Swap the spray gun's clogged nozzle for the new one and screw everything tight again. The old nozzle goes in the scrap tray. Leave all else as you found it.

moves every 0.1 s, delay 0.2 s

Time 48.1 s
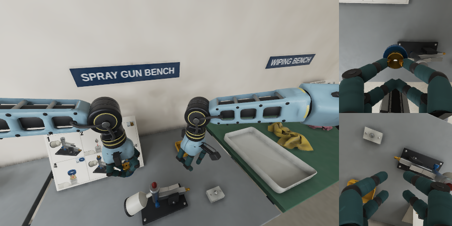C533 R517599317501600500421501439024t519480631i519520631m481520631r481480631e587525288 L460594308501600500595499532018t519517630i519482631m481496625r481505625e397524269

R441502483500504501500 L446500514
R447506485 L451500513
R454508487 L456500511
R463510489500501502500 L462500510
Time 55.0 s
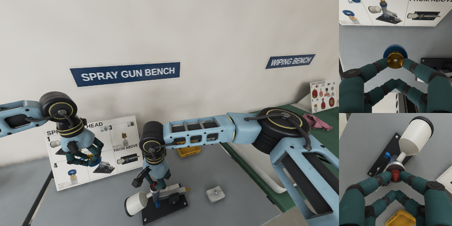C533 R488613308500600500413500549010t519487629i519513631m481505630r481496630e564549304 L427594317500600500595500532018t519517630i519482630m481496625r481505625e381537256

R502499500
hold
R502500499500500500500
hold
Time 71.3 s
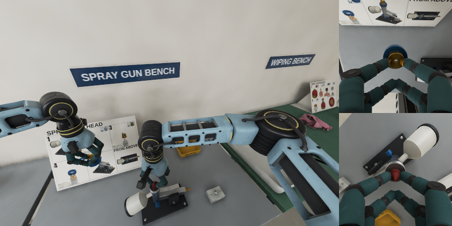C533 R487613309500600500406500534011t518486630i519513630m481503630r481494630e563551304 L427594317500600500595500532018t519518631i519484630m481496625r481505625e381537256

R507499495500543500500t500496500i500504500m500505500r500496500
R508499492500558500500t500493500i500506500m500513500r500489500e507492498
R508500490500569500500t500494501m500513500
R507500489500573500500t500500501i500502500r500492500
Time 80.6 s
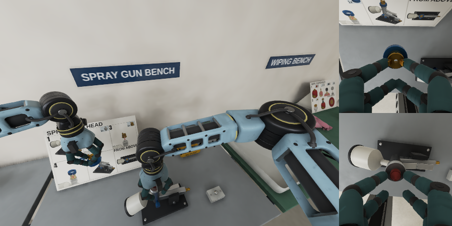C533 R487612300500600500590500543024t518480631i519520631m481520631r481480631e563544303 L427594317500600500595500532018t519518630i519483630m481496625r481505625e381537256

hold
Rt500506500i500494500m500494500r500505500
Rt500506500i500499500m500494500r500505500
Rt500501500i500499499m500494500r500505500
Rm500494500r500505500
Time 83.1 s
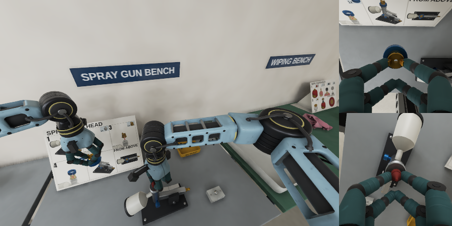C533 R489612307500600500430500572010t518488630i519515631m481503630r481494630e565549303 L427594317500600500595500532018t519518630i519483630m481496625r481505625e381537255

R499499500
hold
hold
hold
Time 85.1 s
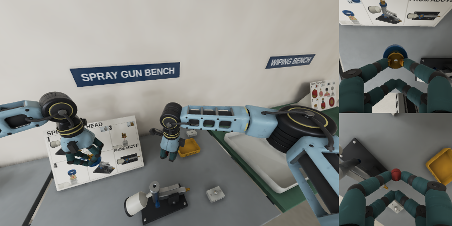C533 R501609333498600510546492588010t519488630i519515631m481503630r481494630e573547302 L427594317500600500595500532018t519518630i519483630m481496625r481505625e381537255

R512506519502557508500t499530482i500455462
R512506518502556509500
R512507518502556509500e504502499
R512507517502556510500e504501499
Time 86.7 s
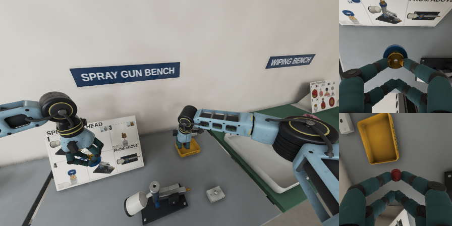C533 R515620359495597525503525403010t518488630i519515631m481503630r481494630e580553301 L427594317500600500595500532018t519518630i519483630m481496625r481505625e381537255

R513514521501555517500
R514516521501554518500t501529483i500455461
R514517523501554518500
R516520525500553518500
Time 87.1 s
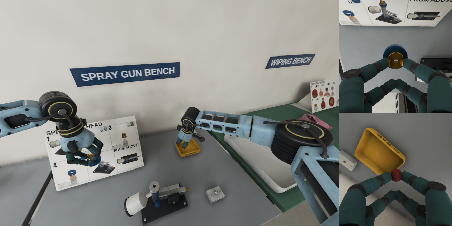C533 R519624366494595529441520422010t518488630i519515631m481503630r481494630e580556301 L427594317500600500595500532018t519518630i519483630m481496625r481505625e381537255

R517523528500545516500
R519525531500535513500
R518525530501522508500
R516522526
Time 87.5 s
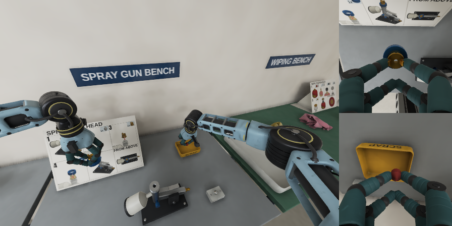C533 R524630374494595532407507463010t519488630i519514631m481503630r481494630e578562301 L427594317500600500595500532018t519518630i519483630m481496625r481505625e381537255

R511515516
R506507507
hold
hold
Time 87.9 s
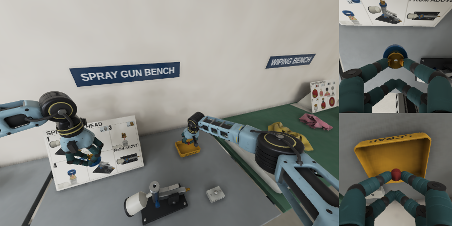C533 R529638383494594533402500482010t519488630i519514631m481503630r481494630e573567302 L427594317500600500595500532018t519518630i519483630m481496625r481505625e381537255

hold
hold
R501508499
R501516500
R501523500
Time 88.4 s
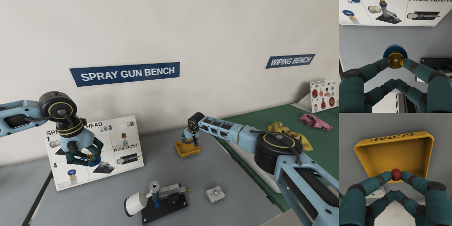C533 R529639384494594534402500481010t519488630i519514631m481503630r481494630e573568302 L427594317500600500595500532018t519518630i519483630m481496625r481505625e381537255

R500524500
R500522499
R500518499
hold
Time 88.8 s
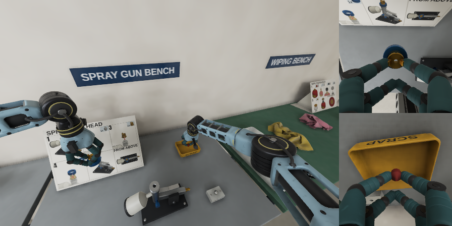C533 R529645384494594534402500481010t519488630i519514631m481503630r481494630e570571302 L427594317500600500595500532018t519518630i519483630m481496625r481505625e381537255

R501505498
hold
hold
Ri500455460
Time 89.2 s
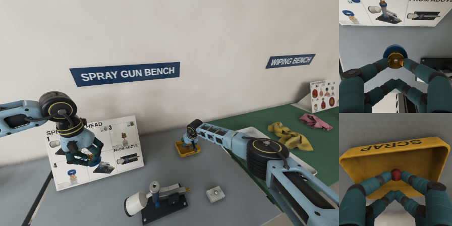C533 R529650385494594534402500481010t519488630i519514631m481503630r481494630e568574302 L427594317500600500595500532018t519518630i519483630m481496625r481505625e381537255

hold
Rt500516493i500472484m500476484r500524485
Rt500501500i500501500m500499500r500499500
Rt500498500i500502500m500502500r500498500
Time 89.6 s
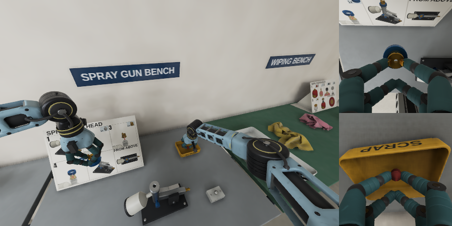C533 R529650384494594534402500481010t519488630i519514630m481503630r481494630e569574302 L427594317500600500595500532018t519518630i519483630m481496625r481505625e381537255

Rt500496500i500504500m500504500r500496500
Rt500493500i500506500m500512500r500491500 Lt500467480
Rt500493500i500506500m500513500r500490500
Rt500497500i500502500
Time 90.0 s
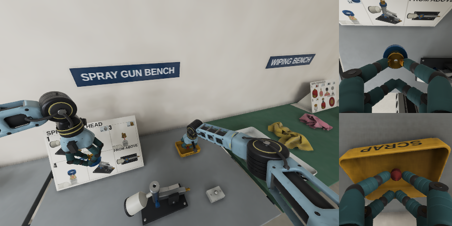C533 R529650384494594534402500481018t519484630i519518631m481507631r481490630e569574302 L427594317500600500595500532018t519518630i519483630m481496625r481505625e381537255

Ri500498500m500506500
R501494499r500497500
R501484499
R502471497500497499500r500499501
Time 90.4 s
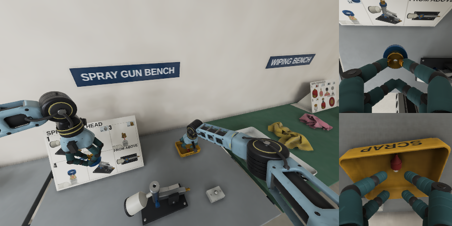C533 R529650384494594534402500481025t519479631i519521631m481519631r481481630e569574302 L427594317500600500595500532018t519517630i519482631m481496625r481505625e381537255

R503460494500491497500
R505459487499481494500
R509465478499469489500e526476496
R512476470498460486500t500500501e529480493
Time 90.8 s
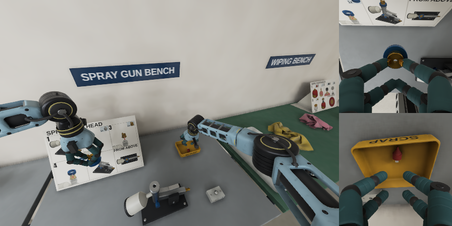C533 R530643384494594534402501478024t519480630i519520631m481520631r481480631e572570302 L427594317500600500595500532018t519517630i519482631m481496625r481505625e381537255

R513486466498455484500e527483492
R513493466498453485500
R513496468498453485500
R512498470498453486500
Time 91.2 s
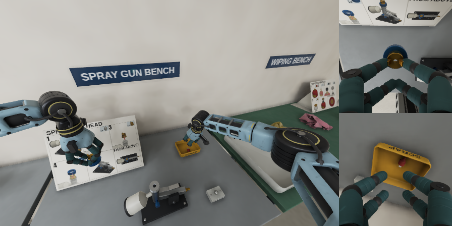C533 R533633376494595531419514443024t519479631i519520631m481520631r481480631e582562300 L427594317500600500595500532018t519517630i519482631m481496625r481505625e381537255

R511498471498452486500
R511499472497452486500
R511499473497452487500
R510499474497452488500 Lt500468482i499546465
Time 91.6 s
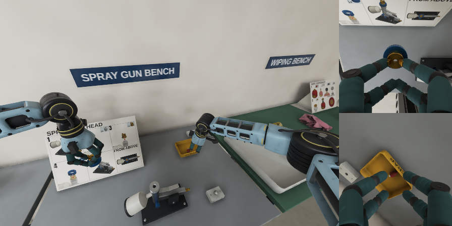C533 R537633365495596526470523407024t519480631i519520631m481520631r481480631e590560297 L427595317500600500595500532018t519517630i519482631m481496625r481505625e381537255

R510499474498452489500
R510500475498452489500
R510501475498452489500
R510501475497452490500e510495493 Le502499502
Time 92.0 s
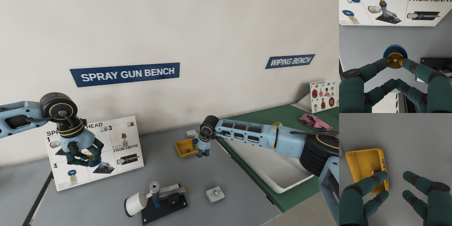C533 R540633357495598521526521406024t519480631i519520631m481520631r481480631e595559293 L427594317500600500595500532018t519517630i519482631m481496625r481505625e381537255

R510501475497452491500e509494493
R510501475497452492500
R510502475497452492500
R510502474497452492500
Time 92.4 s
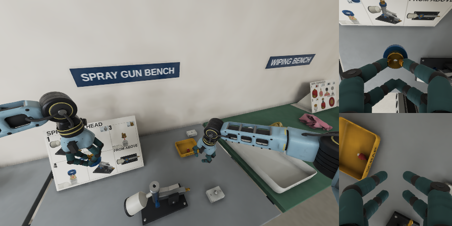C533 R543632349497599516574513434024t519480631i519520631m481520631r481480631e599557290 L427594317500600500595500532018t519517630i519482631m481496625r481505625e381536255

R510502474497452493500
R510502474496452493500
R510503474496452494500
R510504473496451495500
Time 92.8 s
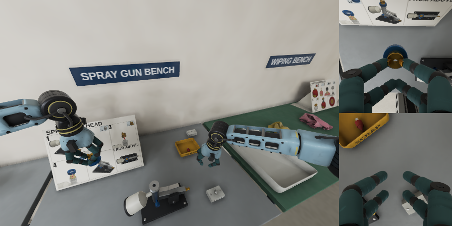C533 R546632340497599512598505483024t519480631i519520631m481520631r481480631e603556287 L427593317500600500595500532018t519517630i519482631m481496625r481505625e381536255

R511504471496451496500e512498488
R512505469496451496500
R513505468496451496500
R513506465496452497500
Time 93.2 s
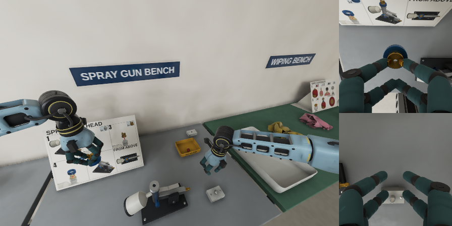C533 R550634331498600506592499538024t519480631i519520631m481520631r481480631e608557283 L427594317500600500595500532018t519517630i519482631m481496625r481505625e381537255

R514507462496453498500
R514507462496461499500
R514506464497474499500
R511505472
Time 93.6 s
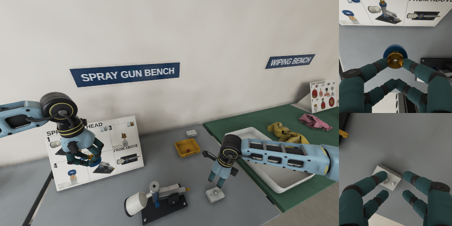C533 R554637320499600502559499581024t519480631i519520631m481520631r481480631e612557277 L427594317500600500595500532018t519517630i519482631m481496625r481505625e381537256

R506503482499495500500
hold
hold
hold
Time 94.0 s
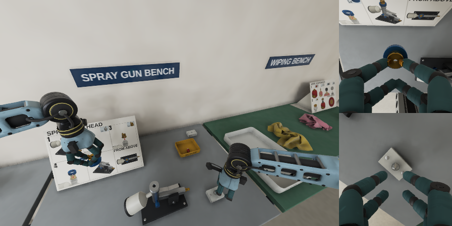C533 R557639312500600500544500590024t519480631i519520631m481520631r481480631e617559271 L426594317500600500595500532018t519517630i519482631m481496625r481505625e381537256

hold
hold
R501508500
R501517501
R501524501
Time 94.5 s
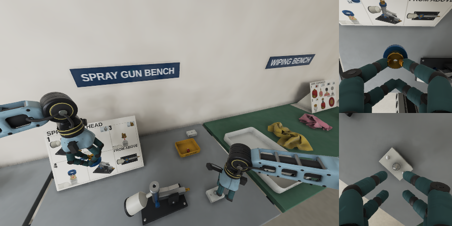C533 R557639311499600500544500590024t519480631i519520631m481520631r481480631e617559270 L427594317500600500595500532018t519517630i519482631m481496625r481505625e381537256

R500525501
R500522500e494504509
R500517500
R500510499501500500500
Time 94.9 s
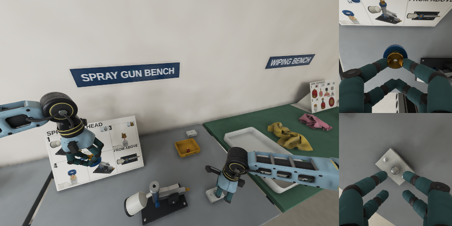C533 R557646312500600499544501590024t519480631i519520631m481520631r481480631e616561272 L426594317500600500595500532018t519517630i519482631m481496625r481505625e381537256

hold
hold
hold
Rt500506500i500495500m500496500r500505500
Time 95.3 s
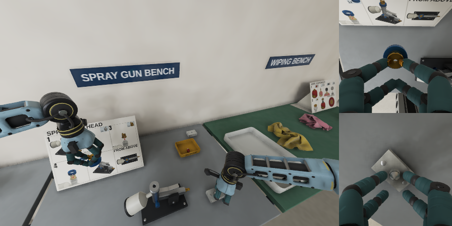C533 R557650312500600500544500590024t519480631i519520631m481520631r481480631e615561274 L427594317500600500595500532018t519517630i519482631m481496625r481505625e381537256

Lt500469483i499546464
Rt500506500i500495500m500496500r500506500
Rt500504500i500495500m500496500r500506500
Rt500501499i500501500m500496500r500505500
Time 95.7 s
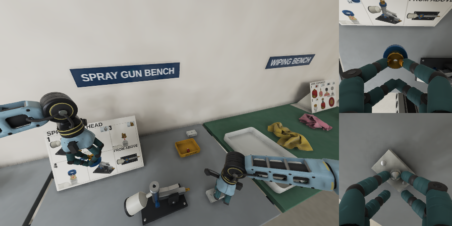C533 R557650312500600500544500590016t519484632i519516631m481517631r481484631e615562274 L426594317500600500595500532018t519517630i519482630m481496625r481505625e381537256

Rm500496500r500506500
Ri500500499m500496500r500506500
Rm500496501r500506500
Rm500496500r500505500
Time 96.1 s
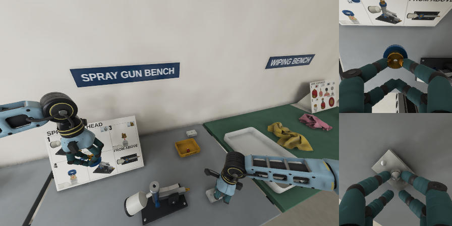C533 R557650312500600500544500590016t519485631i519517632m481513631r481489631e615561274 L427594317500600500595500532018t519517630i519482630m481496625r481505625e381537256

Rm500495500
Rr500501500
Rt500513495i500481492m500481490r500519489
Rt500525487i500464478m500466475r500535473
Rt500532479i500455465m500458460r500543458
Rm500459461r500542459
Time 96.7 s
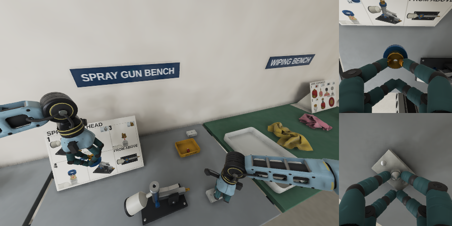C533 R557650312500600500544500590015t519485631i519517631m481508632r481495632e615562274 L427594317500600500595500532018t519517630i519482630m481496625r481505625e381537256

Rt499530481m500459462
hold
R500494499i500456465
R500485499
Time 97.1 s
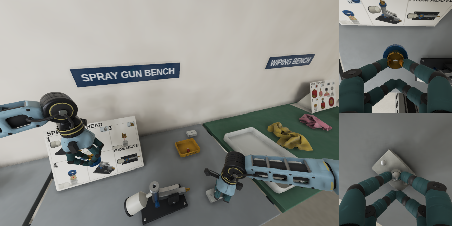C533 R557650312500600500544500590010t519488629i519515630m481506630r481497631e615562274 L427594317500600500595500532018t519517630i519482630m481496625r481505625e381537256

R496473499500498500500
R488463498500494500500
R474457498500486500500
R460457497500475499500
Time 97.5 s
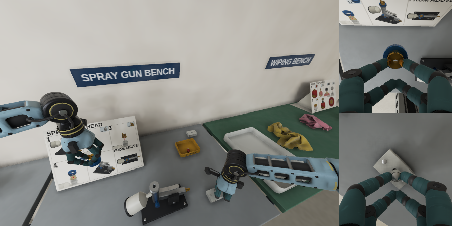C533 R557646312500600500544500590010t518488629i519515630m481506630r481497631e616560273 L426594317500600500595500532018t519517630i519482630m481496625r481505625e381537256

R450459497500464499500e475481532
R445461496500456499500e466479537
R445462497499452500500
R446463496499450500500
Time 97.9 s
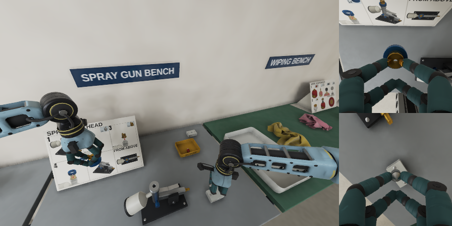C533 R546632312500600501521499598010t518488629i519515630m481506630r481497631e611556278 L426594317500600500595500532018t519517630i519482630m481496625r481505625e381537256

R448464496499450500500
R448464496500449500500
R447463496500450501500
R445463496500451501500e454483522 Li499546463
